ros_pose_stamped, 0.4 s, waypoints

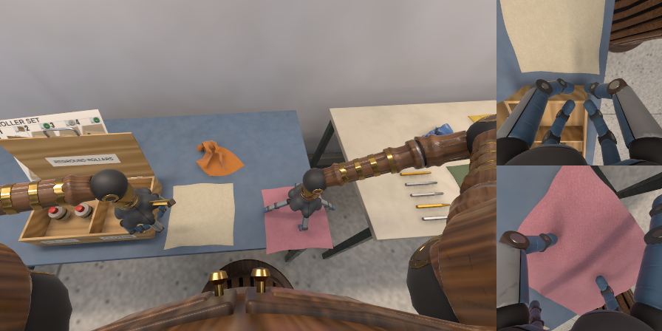R 405 -244 18, 0 0 -100, -100 4 0, 115, tips 0 -68 178, 146 0 157, -1 67 179, -146 0 157. L 359 320 158, 0 -1 -100, -71 -71 1, 33, tips 0 27 179, 27 0 179, 0 -26 178, -27 0 179. Base. Camera 103 -4 923, 52 -4 -86, -7 -100 0
right_pose: {position: {x: 0.4053, y: -0.2438, z: 0.0181}, orientation: {x: 0.694, y: -0.720, z: 0.001, w: 0.002}}
right_gripper: {position: 0.1154}
right_thumb: {thumb_x: 0.0000, thumb_y: -0.0679, thumb_z: 0.1783}
right_index: {index_x: 0.1461, index_y: -0.0001, index_z: 0.1573}
right_middle: {middle_x: -0.0010, middle_y: 0.0671, middle_z: 0.1788}
right_ring: {ring_x: -0.1461, ring_y: 0.0001, ring_z: 0.1573}
left_pose: {position: {x: 0.3592, y: 0.3205, z: 0.1583}, orientation: {x: 0.924, y: -0.383, z: 0.001, w: 0.004}}
left_gripper: {position: 0.0331}
left_thumb: {thumb_x: 0.0000, thumb_y: 0.0266, thumb_z: 0.1788}
left_index: {index_x: 0.0270, index_y: -0.0003, index_z: 0.1788}
left_middle: {middle_x: -0.0003, middle_y: -0.0261, middle_z: 0.1784}
left_ring: {ring_x: -0.0269, ring_y: 0.0004, ring_z: 0.1792}
base: {forward: 0.0000, left: 0.0000, turn_left: 0.000}

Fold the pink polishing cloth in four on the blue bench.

right_pose: {position: {x: 0.4052, y: -0.2442, z: 0.0397}, orientation: {x: 0.697, y: -0.717, z: 0.004, w: 0.000}}
right_gripper: {position: 0.1156}
right_thumb: {thumb_x: 0.0000, thumb_y: -0.0671, thumb_z: 0.1788}
right_index: {index_x: 0.1457, index_y: -0.0001, index_z: 0.1571}
right_middle: {middle_x: 0.0005, middle_y: 0.0674, middle_z: 0.1784}
right_ring: {ring_x: -0.1458, ring_y: 0.0001, ring_z: 0.1570}
left_pose: {position: {x: 0.3591, y: 0.3204, z: 0.1583}, orientation: {x: 0.924, y: -0.383, z: 0.001, w: 0.003}}
left_gripper: {position: 0.0335}
left_thumb: {thumb_x: 0.0000, thumb_y: 0.0265, thumb_z: 0.1787}
left_index: {index_x: 0.0269, index_y: -0.0004, index_z: 0.1787}
left_middle: {middle_x: -0.0003, middle_y: -0.0269, middle_z: 0.1778}
left_ring: {ring_x: -0.0268, ring_y: 0.0004, ring_z: 0.1792}
base: {forward: 0.0001, left: 0.0002, turn_left: 0.000}
